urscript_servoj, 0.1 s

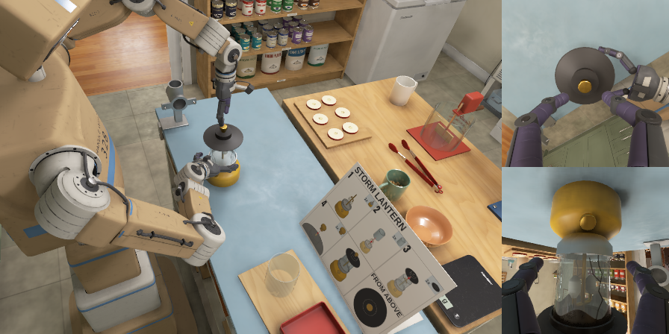R joints 47 12 -97 86 9 -38 -30, 439 71 115, 62 58 -53, -69 72 0, 118, tips 0 -68 146, 0 67 147. L joints 117 -8 -135 66 -54 44 -140, 470 99 284, 0 0 -100, -60 -80 0, 46, tips 0 31 146, 0 -31 146. Torso joints 693. Base. Camera 100 -731 1059, 34 58 -74, 90 -43 8
servoj([0.8169, 0.2121, -1.6915, 1.5020, 0.1645, -0.6676, -0.5184]) # right
rq_move(17) # right
set_thumb([0.000, -0.068, 0.146]) # right
set_index([0.000, 0.067, 0.147]) # right
servoj([2.0442, -0.1369, -2.3613, 1.1479, -0.9342, 0.7602, -2.4396]) # left
rq_move(163) # left
set_thumb([0.000, 0.031, 0.146]) # left
set_index([0.000, -0.031, 0.146]) # left
set_torso([0.693])
set_base([0.000, 0.000, 0.0000])

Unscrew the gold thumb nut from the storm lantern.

servoj([0.8077, 0.1220, -1.6763, 1.3212, 0.1414, -0.5802, -0.4976]) # right
rq_move(16) # right
set_thumb([0.000, -0.067, 0.146]) # right
servoj([2.0057, -0.1277, -2.3584, 1.1623, -0.9144, 0.7072, -2.4246]) # left
rq_move(162) # left
set_index([0.000, -0.031, 0.147]) # left
set_base([0.000, 0.000, -0.0002])
